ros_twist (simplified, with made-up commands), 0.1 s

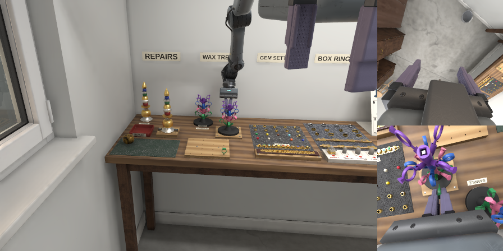R -52 -640 86, 17 41 -90, 93 -36 1, 10. L 291 448 562, 0 0 -100, 0 -100 0, 94. Base. Camera 514 715 628, -23 -89 -39, -97 25 -1

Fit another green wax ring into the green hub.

right_twist: {linear: {x: -0.003, y: 0.038, z: -0.032}, angular: {x: -0.04, y: -0.24, z: 0.24}}
right_gripper: {position: 0.009}
left_twist: {linear: {x: 0.000, y: 0.000, z: 0.000}, angular: {x: 0.00, y: 0.00, z: 0.00}}
left_gripper: {position: 0.094}
cmd_vel: {linear: {x: 0.000, y: 0.000}, angular: {z: 0.00}}
